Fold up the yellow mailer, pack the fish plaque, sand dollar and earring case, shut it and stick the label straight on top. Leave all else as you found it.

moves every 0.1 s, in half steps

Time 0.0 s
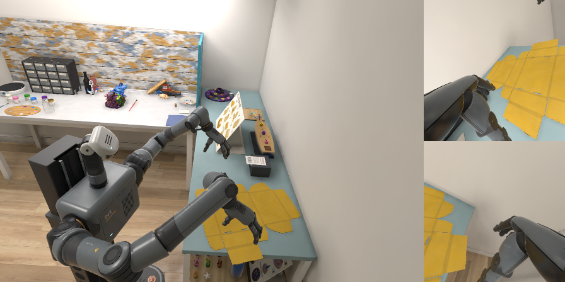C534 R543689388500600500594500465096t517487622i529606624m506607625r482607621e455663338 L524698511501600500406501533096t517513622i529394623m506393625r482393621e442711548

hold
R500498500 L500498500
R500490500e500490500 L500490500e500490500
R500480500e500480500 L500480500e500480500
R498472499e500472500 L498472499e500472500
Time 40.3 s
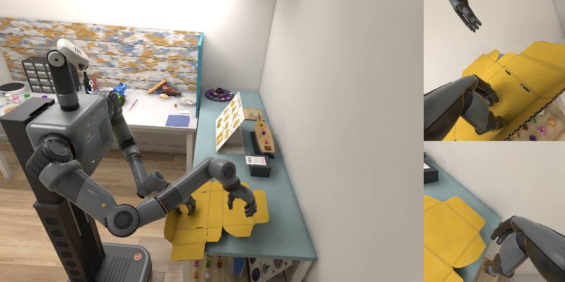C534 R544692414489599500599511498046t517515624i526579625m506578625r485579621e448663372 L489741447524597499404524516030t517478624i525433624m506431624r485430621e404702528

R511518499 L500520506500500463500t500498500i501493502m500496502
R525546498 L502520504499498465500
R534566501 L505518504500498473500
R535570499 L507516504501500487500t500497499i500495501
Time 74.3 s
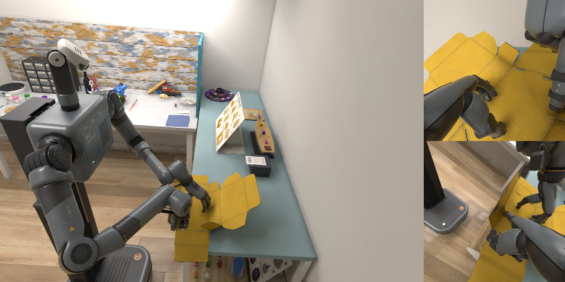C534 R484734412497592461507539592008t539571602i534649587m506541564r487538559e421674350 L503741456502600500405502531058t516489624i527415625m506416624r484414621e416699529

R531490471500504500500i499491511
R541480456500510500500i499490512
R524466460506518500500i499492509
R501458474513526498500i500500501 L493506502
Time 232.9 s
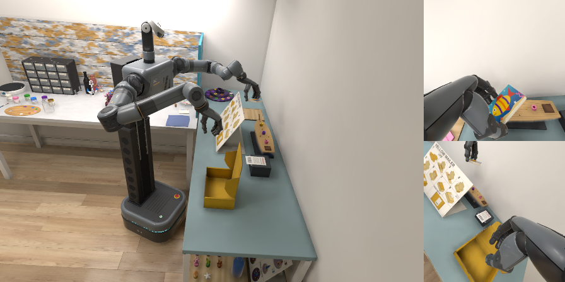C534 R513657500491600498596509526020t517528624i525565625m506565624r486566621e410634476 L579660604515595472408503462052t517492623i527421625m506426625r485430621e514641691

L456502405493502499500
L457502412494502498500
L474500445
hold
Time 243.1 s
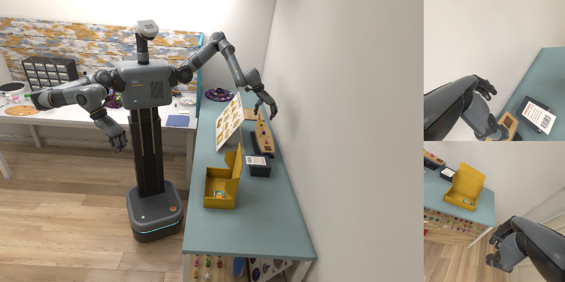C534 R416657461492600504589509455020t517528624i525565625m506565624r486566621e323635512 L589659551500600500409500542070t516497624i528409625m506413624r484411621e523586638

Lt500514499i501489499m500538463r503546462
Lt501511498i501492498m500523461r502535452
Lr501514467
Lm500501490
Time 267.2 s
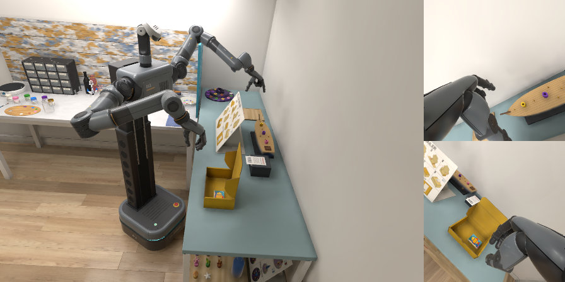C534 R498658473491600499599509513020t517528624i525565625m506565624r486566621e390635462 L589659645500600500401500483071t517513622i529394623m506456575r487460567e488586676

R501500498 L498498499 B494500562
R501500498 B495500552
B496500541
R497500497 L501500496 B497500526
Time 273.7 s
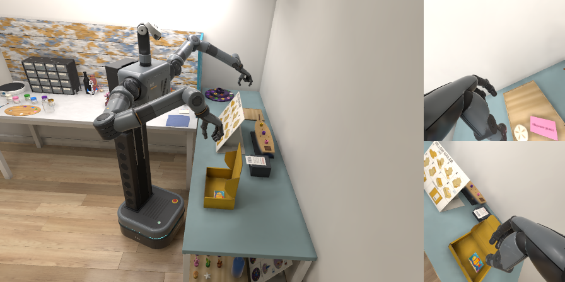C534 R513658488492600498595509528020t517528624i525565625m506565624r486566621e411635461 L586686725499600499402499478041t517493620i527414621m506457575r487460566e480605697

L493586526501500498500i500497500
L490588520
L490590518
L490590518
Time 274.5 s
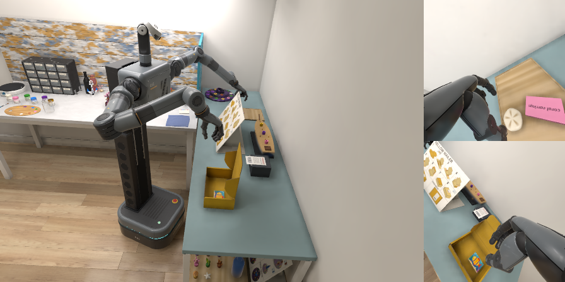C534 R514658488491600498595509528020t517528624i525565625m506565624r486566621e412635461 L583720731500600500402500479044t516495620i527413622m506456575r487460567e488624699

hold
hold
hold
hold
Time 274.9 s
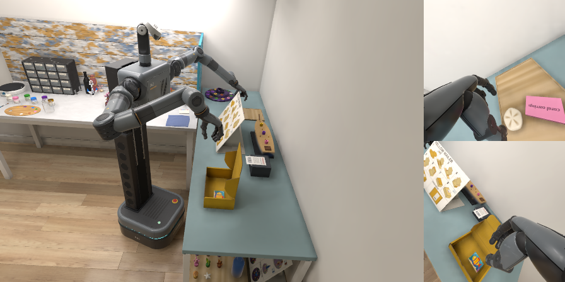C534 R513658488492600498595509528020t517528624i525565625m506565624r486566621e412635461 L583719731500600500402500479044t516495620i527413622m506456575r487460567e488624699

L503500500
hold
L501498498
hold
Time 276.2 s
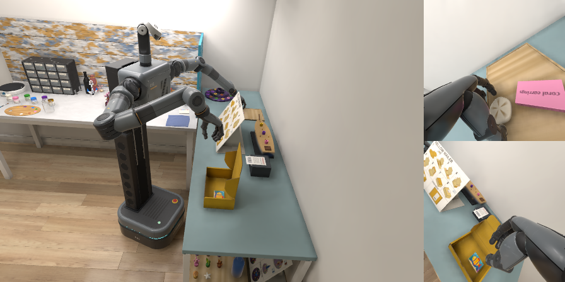C534 R514658488492600498595509528020t517528624i525565625m506565624r486566621e412635461 L582740732500600500402500479044t516495620i527413622m506456575r487460567e492641696

L500508500
hold
hold
L500504500t501498497i500503496
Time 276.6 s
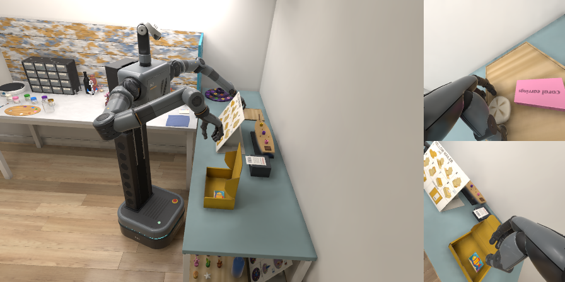C534 R513658488492600498595509528020t517528624i525565625m506565624r486566621e412635461 L582741732500600500402500479043t516495620i527413622m506456575r487460567e492642696

L500508500t501495493i500505493
L500510500i500505493
L500508500t500495493i500504493
L499504502t500495494i500504494
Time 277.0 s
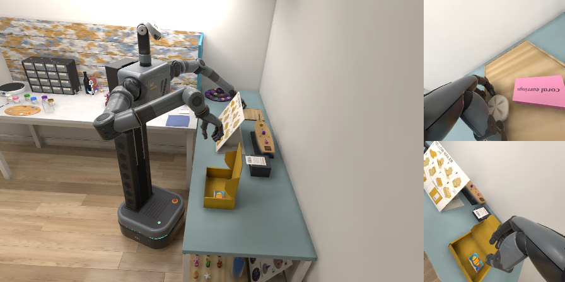C534 R513658488492600498595509528020t517528624i525565625m506565624r486566621e412635461 L582743732500600500402500479033t517488611i527420612m506456575r487460567e492644695

L499504502t500495495i500505496
L500502500t500495498i500505499
Lt500498500i500502500
Lt500496500i500504499m500500498r500500498
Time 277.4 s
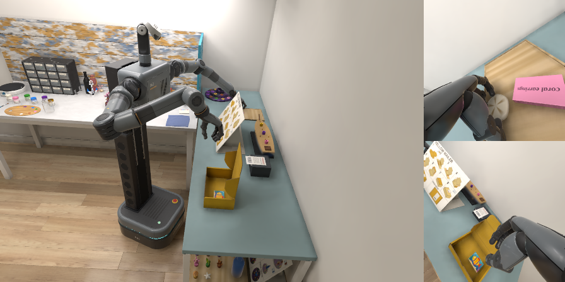C534 R513658488492600498595509528020t517528624i525565625m506565624r486566621e412635461 L582743732500600500402500479030t517486609i527422610m506456575r487460567e492644695

Lm500500497r500500497
Lm500500497
Lm500500497r500500498
L500496500
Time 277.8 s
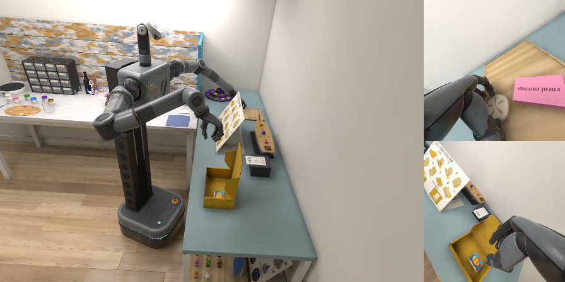C534 R513658488492600498595509528020t517528624i525565625m506565624r486566621e412635461 L582743732500600500402500479030t517485609i527422609m506456571r487460563e492644695

L500488500
L500480500
L500478500t501495499i500505499m500500499r500499499
L498470499t501494498r500499498
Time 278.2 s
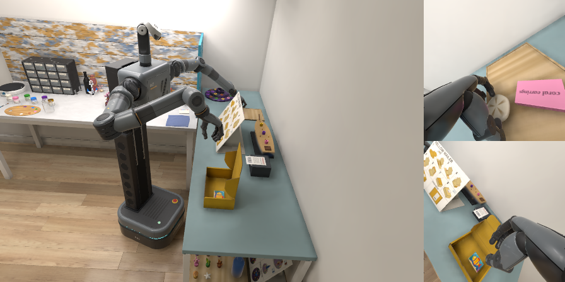C534 R513658488492600498595509528020t517528624i525565625m506565624r486566621e412635461 L582739732500600500402500479029t517485609i527423609m506456570r487459562e492641696

L500456500i499506498m500500498
L500444500t502493498r500500498
L501438498t502492498i499508497m500500498
L500452497i499509497
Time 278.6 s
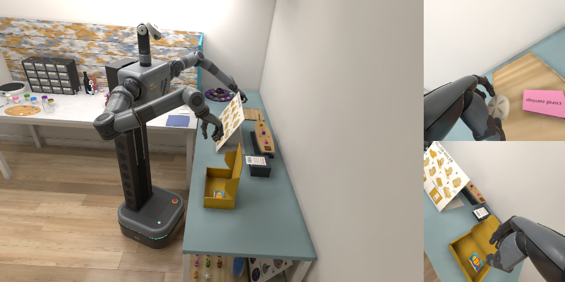C534 R513658488492600498595509528020t517528624i525565625m506565624r486566621e412635461 L583727732500600500402500479028t517484608i527422609m506456568r487459560e489631698

L498478499
Lt502490498i499511497m500499498r500499498
hold
L500500500
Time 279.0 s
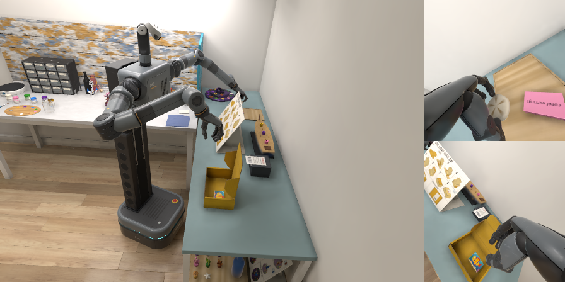C534 R513658488492600498595509528020t517528624i525565625m506565624r486566621e412635461 L582726732500600500402500479029t516484608i527422609m506455566r487458558e489629699

L500474497t503488497i499512496m500500498r500499499
L500430497
L501400496
L502394486
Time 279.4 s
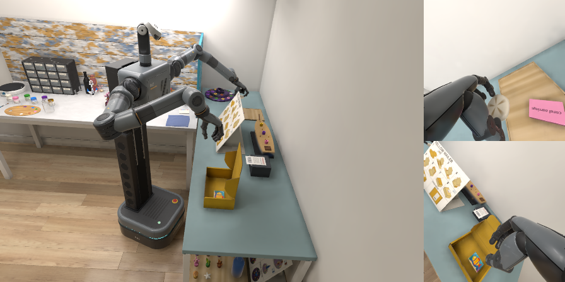C534 R513658488491600498595509528020t517528624i525565625m506565624r486566621e412635461 L582710732500600500402500478029t516484609i527422609m506455564r486457558e486620699

L505398476
L512402465
L516404458i499513496r500500499
L515404455
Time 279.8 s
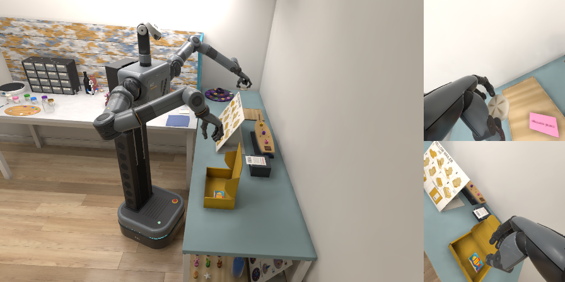C534 R513658488491600498595509528020t517528624i525565625m506565624r486566621e412635461 L585688724500600500402501478029t516484609i527422609m506455564r486457557e481607697

L514408451
L513414442
L513424431497498500500e483478495
L513436421
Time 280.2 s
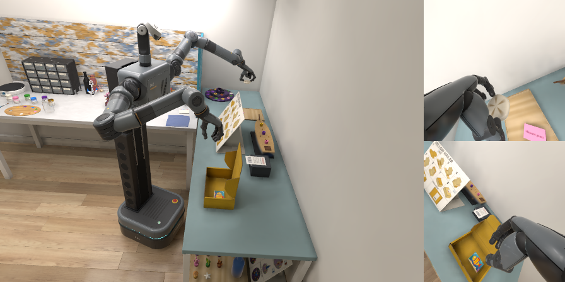C534 R513658488492600498595509528020t517528624i525565625m506565624r486566621e412635461 L588670710501600499403501477029t516484609i527422609m506455564r486457557e477599696

L511452411496498499500
L507466405496496499500
L506476399494494500500
L505480398493496499500
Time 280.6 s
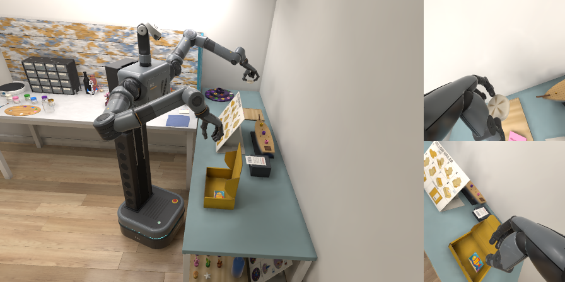C534 R513658488492600498595509528020t517528624i525565625m506565624r486566621e412635461 L589663688502600496403500474029t516484609i527422609m506455564r486457557e476597695

L502484398494496498500
L500488397494496498500
L497490397494496498500
L492490397496496499500
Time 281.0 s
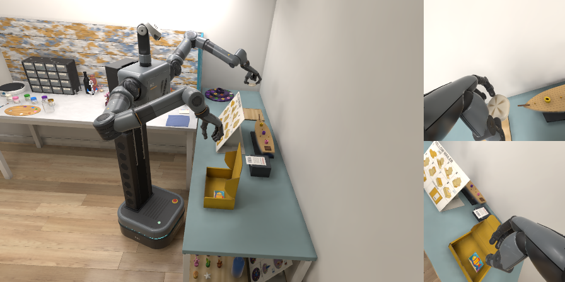C534 R513658488492600498595509528020t517528624i525565625m506565624r486566621e412635461 L589660666504600492404501471029t516484609i527422609m506455564r486457557e478599695

L488492399494496500500
L485494399494496500500
L481498398496496499500
L478500398496496499500
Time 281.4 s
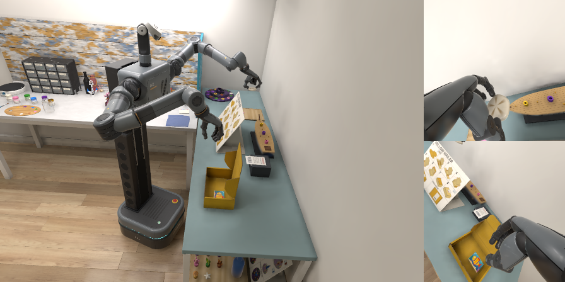C534 R513658488492600498595509528020t517528624i525565625m506565624r486566621e412635461 L585659643505599489406501467029t516484609i527422609m506455564r486457557e485608696

L476500400496498499500t504488497m500499499
L475502401496498499500e553562485
L474502400496496499500e556558475
L474502400
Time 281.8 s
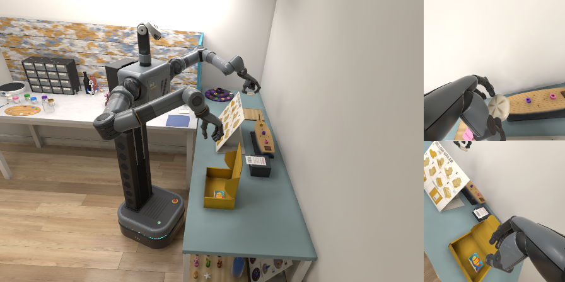C534 R513658488492600498595509528020t517528624i525565625m506565624r486566621e412635461 L579659620506599486406501465029t517484609i527422610m506454563r486457557e496621693

L474502400496498499500
L474502400496496499500
L474504400496496499500
L473502397496498499500
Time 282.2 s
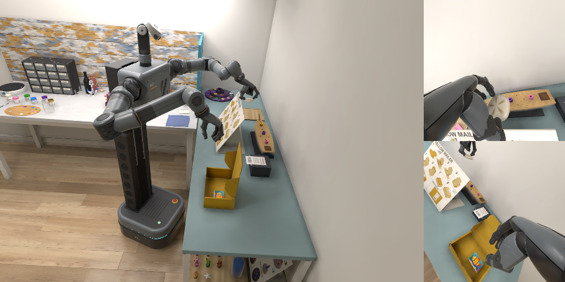C534 R513658488492600498595509528020t517528624i525565625m506565624r486566621e412635461 L573660598508598483407501462029t517484609i527422610m506454563r486457557e510633681

L474502400496498499500
L474502400
L474502400497496500500e543518415
L474502400496496499500e537510413
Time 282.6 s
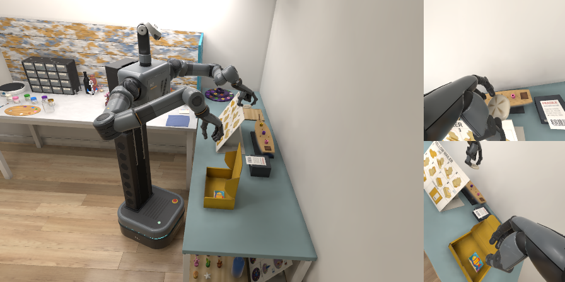C534 R513658488492600498595509528020t517528624i525565625m506565624r486566621e412635461 L567660575509598481408500460029t517484609i527422610m506454563r486457557e520639663

L475500398494498498500e531494416
L474502400496496499500e527478415
L478500422e518474434
L489500464e507486474
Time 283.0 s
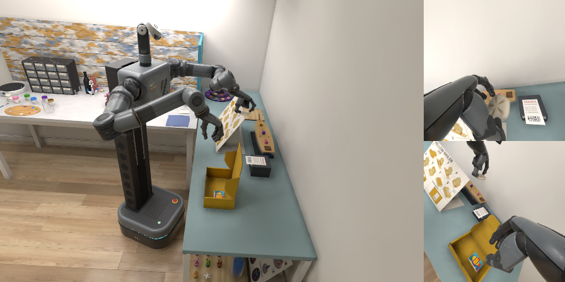C534 R513658488492600498595509528020t517528624i525565625m506565624r486566621e412634461 L562660557510597479409500458029t517484609i527422610m506454563r486457557e526636646

hold
L500498506497500500500
hold
hold
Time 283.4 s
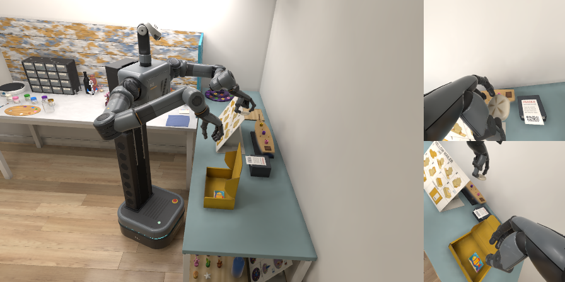C534 R513658488492600498595509528020t517528624i525565625m506565624r486566621e412635461 L562660557510597478409500458029t517484609i527422610m506454563r486457557e526636645

hold
hold
L498500499
hold
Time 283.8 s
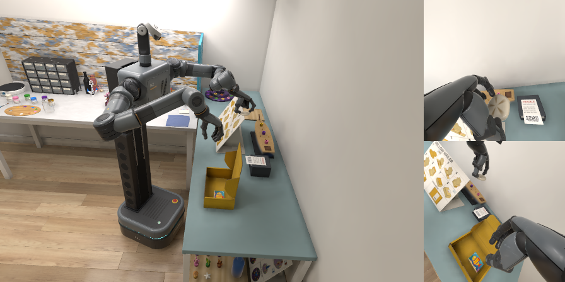C534 R513658488492600498595509528020t517528624i525565625m506565624r486566621e412635461 L562660556510597478409500458029t517484609i527422610m506454563r486457557e526636645

hold
hold
L498500499
B500500499
B499500492
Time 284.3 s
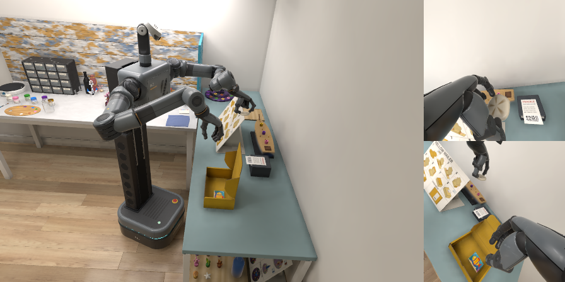C534 R513658488492600498595509528020t517528624i525565625m506565624r486566621e412635461 L562660556510597478409500458029t517484609i527422610m506454563r486457557e526636645

B499500479
L498498499 B498500462
R495500496 L497498495 B497500448
B496500438
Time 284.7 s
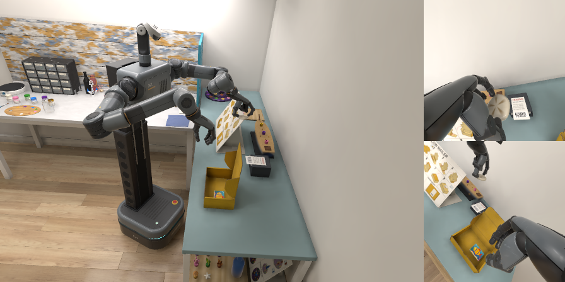C534 R505658481491600498597509521020t517528624i525565625m506565624r486566621e398635462 L559660545508597477406499465029t517484609i527422610m506454563r486457557e530636634

R494500495 L494498495501500498500 B495500432
R496498499 B495500429
B495500428
B495500431
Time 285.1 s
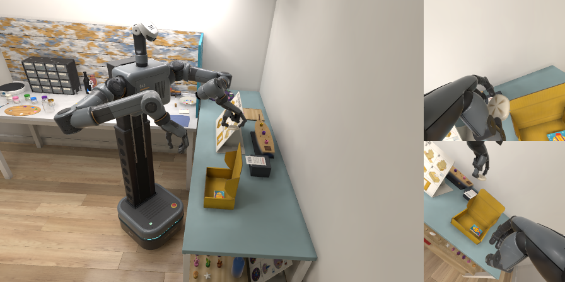C534 R473658463491600500600509498020t517528624i525565625m506565624r486566621e368635469 L541660513503597476401500488029t517484609i527422610m506454563r486457557e534636609

B496500437
B497500446
L502500501 B497500458
R503500503 B498500473
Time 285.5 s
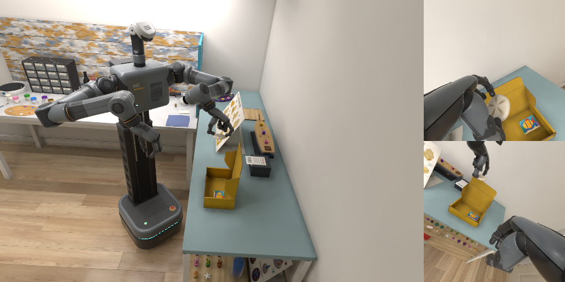C534 R449658455492600502598509481020t517528624i525565625m506565624r486566621e346635479 L524660493499597476400500505029t517484609i527422610m506454563r486457557e533636588

R505500504 L505500504 B499500489
R507500504 L506500505
hold
hold
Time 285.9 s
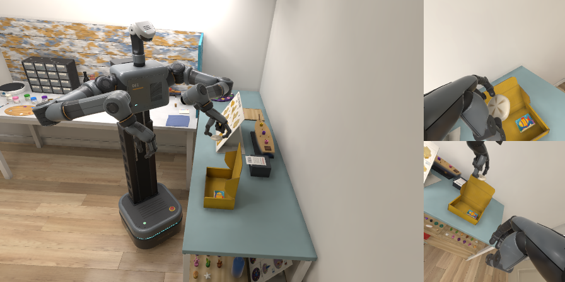C534 R446658455492600502597509479020t517528624i525565625m506565624r486566621e344635481 L522660491499597476400500507029t517484609i527422610m506454563r486457557e533636587

hold
hold
hold
hold
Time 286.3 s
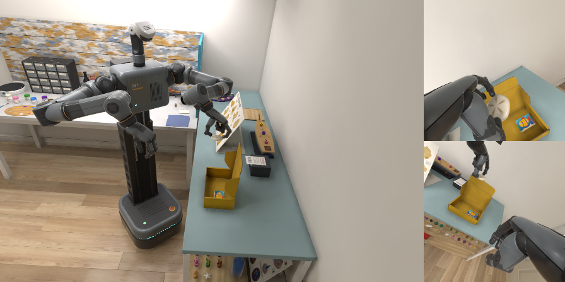C534 R447658455492600502597509479020t517528624i525565625m506565624r486566621e345635480 L522660491499597476400500507029t517484609i527422610m506454563r486457557e533636587

hold
L503542487506500500500t504488497
L504586474511500499500
L505604467514500499500
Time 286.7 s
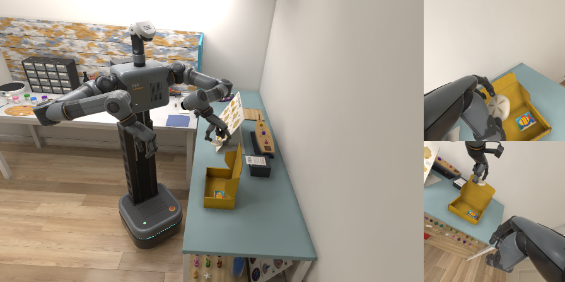C534 R447658456491600502597509479020t517528624i525565625m506565624r486566621e345635480 L523669489499598480400500507029t518484609i527422610m506454563r486457557e532639584

L506602466514500499500e479530466
L505602467513500501500e478526465
L505600470511500499500e473528461
L505600470511500499500e469532462
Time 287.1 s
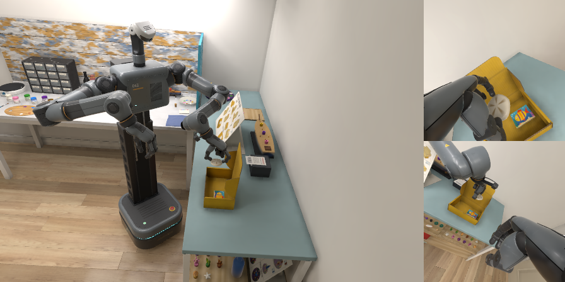C534 R447658455491600502597509479020t517528624i525565625m506565624r486566621e345635480 L524692482499600491400500507029t518484609i527422610m506454563r486457557e526646576

L507602471511500499500e465534461
L511602475511500499500e464534466
L516602479508500499500e464532468
L523602489e470534482
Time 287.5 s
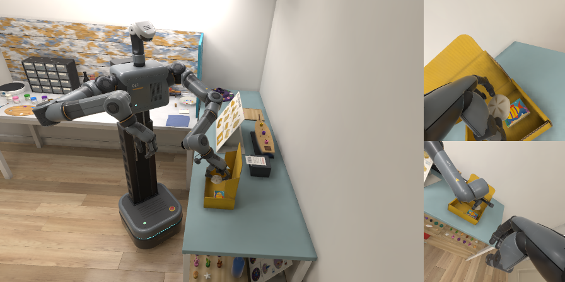C534 R447658455491600502597509479020t517528624i525565625m506565624r486566621e345635480 L526714476499600500400499507029t518484609i527422610m506454563r486457557e518653568

L527600497e474538490
L523594501t498491498i499507499e474536493
L514584502t498494499i500505500
L506556500t497505502i500500503m500502512r500503510
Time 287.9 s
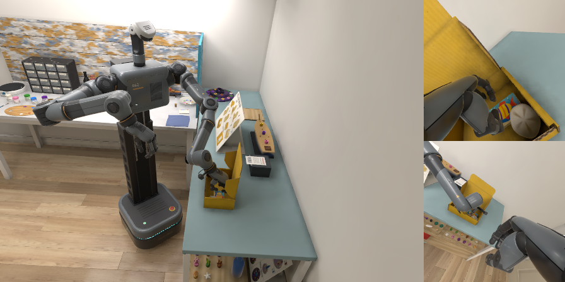C534 R447658455491600502597509479020t517528624i525565625m506565624r486566621e345635480 L531735476499600501400499507006t519469605i525438606m506454563r486457557e512661566

L500522500t499503502i500501503
Lt499500501i500502502
Li500504501
Lt500496500i500505500
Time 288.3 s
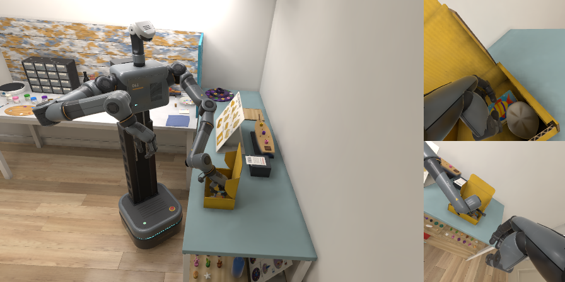C534 R447658455491600502597509479020t517528624i525565625m506565624r486566621e344635480 L531738476500600500400500507006t517471607i525440609m506457575r487460567e511662565

L500500500t500496500i500505500
Li500505500
Lt500497500i500505500
Lt500497500i500505500
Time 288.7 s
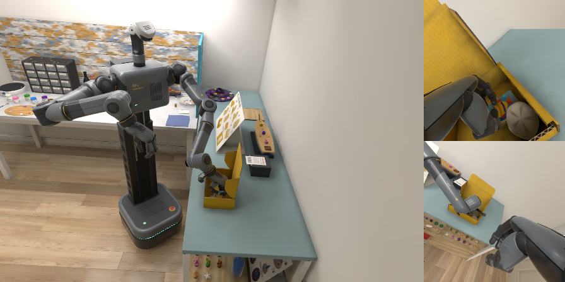C534 R447658455491600502597509479020t517528624i525565625m506565624r486566621e344635480 L531738476500600500400500507000t518467607i525446609m506457575r487460567e511662565

Lt500496500
Lt500496500
Lt500496500
Lt500496500
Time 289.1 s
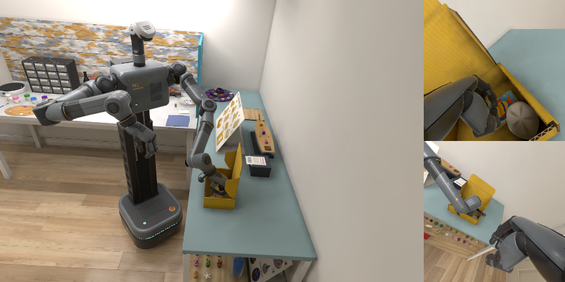C534 R447658455491600502597509479020t517528624i525565625m506565624r486566621e344635480 L531738476500600500400500507000t517462608i524449609m506457575r487460567e511662565

L499486502502504501500t500496500
L497452503502510501500t501496498i500505497m500500499r500500499
L496430505502518504500i500504498m500500497r500500497
L495444509502526507500t500499499
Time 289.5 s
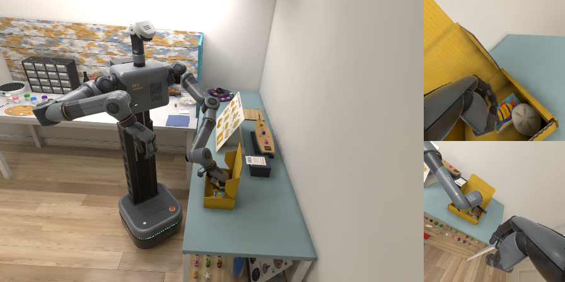C534 R447658455491600502597509479020t517528624i525565625m506565624r486566621e344635480 L530729476498600501401498515000t517460607i524450609m506456574r487460565e516658569

L491466511503534508500i500502499m500500497r500500497
L491478511503536508500m500500497r500500497e532478531
L492482509504536511500m500500497r500499498e529478528
L492484509504536511500e524482527
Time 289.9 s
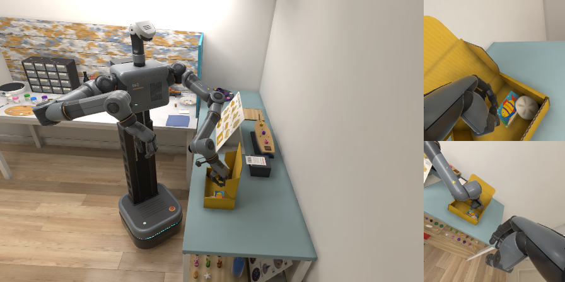C534 R447658455492600502597509479020t517528624i525565625m506565624r486566621e344635480 L528723479493600505409491540000t517461608i524450609m506456570r487460562e523654576

L492484509503536508500e521482524
L492488512505534507500
L492490512506534508500
L492492509506536508500
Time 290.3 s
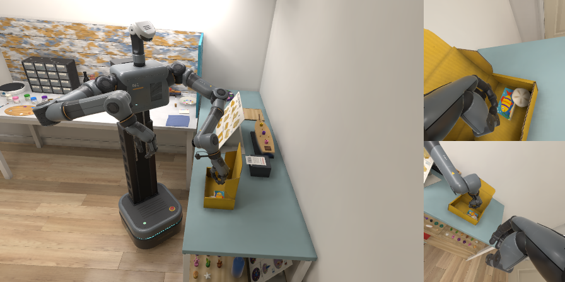C534 R447658455491600502597509479020t517528624i525565625m506565624r486566621e345635480 L526721481489599512423484562000t517461608i524450609m506456569r487459562e527650580

L493494508506536508500
L495496509506534508500t500499499i500501499
L496496510508534507500
L495498509508536507500
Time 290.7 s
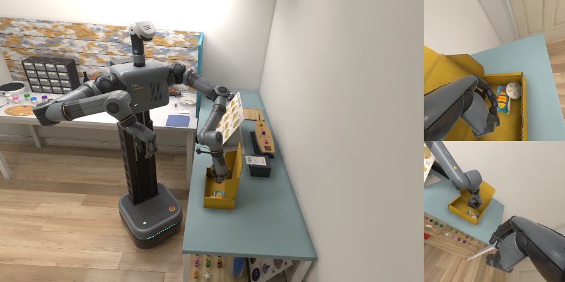C534 R447658455491600502597509479020t517528624i525565625m506565624r486566621e345635480 L525720484489597520444477579000t517461607i524450609m506456569r487459562e529648583

L495500509509536505500
L496502510509534505500
L496504510509534505500e501488496
L496506510509534505500i500502499e500490494
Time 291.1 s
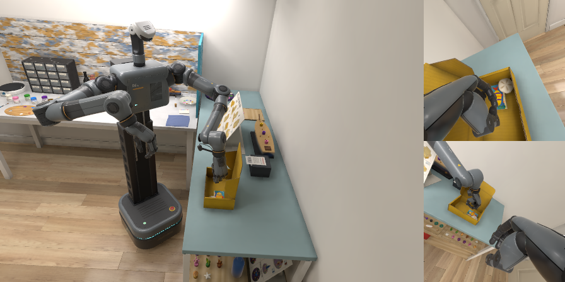C534 R447658455491600502597509479020t517528624i525565625m506565624r486566621e344635480 L524720486492595530467469589000t517461607i524450609m506456569r487459562e529646583

L496504510509536505500e498492490
L495504509509536505500
L495504509507534504500t501498499i500502499
L495504509510534504500
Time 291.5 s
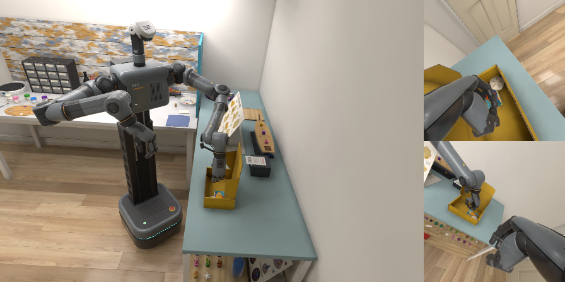C534 R447658455491600502597509479020t517528624i525565625m506565624r486566621e344635480 L524721488498593537493462592000t517461607i524450609m506456569r487459562e529645581

L496502507507530504500
L498502506503516503500
hold
hold
